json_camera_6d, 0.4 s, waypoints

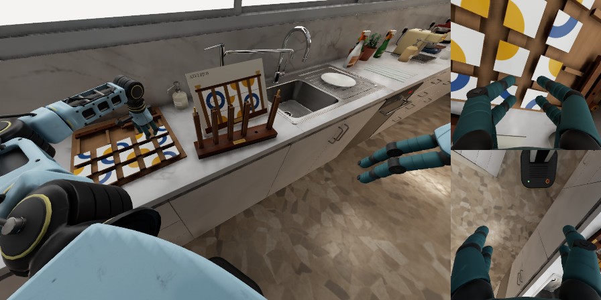R 306 60 247, 0 66 75, -85 -39 34, 112, tips 19 -66 131, 19 66 131, -19 66 131, -19 -66 131. L -350 -81 684, -14 56 81, -76 -58 27, 32, tips 18 24 131, 19 -24 131, -19 -24 131, -19 24 131. Base. Head 32 49. Camera 1468, 0 -66 -75
{"right": {"position": [0.306, 0.060, 0.247], "rotation": [-0.522, 0.640, -0.563, -0.853, -0.392, 0.345], "gripper": 0.112, "thumb": [0.019, -0.066, 0.131], "index": [0.019, 0.066, 0.131], "middle": [-0.019, 0.066, 0.131], "ring": [-0.019, -0.066, 0.131]}, "left": {"position": [-0.350, -0.081, 0.684], "rotation": [-0.630, 0.585, -0.510, -0.764, -0.583, 0.275], "gripper": 0.032, "thumb": [0.018, 0.024, 0.131], "index": [0.019, -0.024, 0.131], "middle": [-0.019, -0.024, 0.131], "ring": [-0.019, 0.024, 0.131]}, "base": [0.000, 0.000, 0.000], "head": [0.550, 0.849]}

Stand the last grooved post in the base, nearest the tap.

{"right": {"position": [0.306, 0.062, 0.246], "rotation": [-0.522, 0.641, -0.563, -0.853, -0.393, 0.344], "gripper": 0.112, "thumb": [0.019, -0.066, 0.131], "index": [0.019, 0.066, 0.131], "middle": [-0.019, 0.066, 0.131], "ring": [-0.019, -0.066, 0.131]}, "left": {"position": [-0.350, -0.081, 0.682], "rotation": [-0.630, 0.585, -0.510, -0.764, -0.583, 0.275], "gripper": 0.031, "thumb": [0.018, 0.024, 0.130], "index": [0.019, -0.024, 0.131], "middle": [-0.019, -0.024, 0.131], "ring": [-0.019, 0.024, 0.131]}, "base": [0.007, 0.006, 0.000], "head": [0.550, 0.849]}
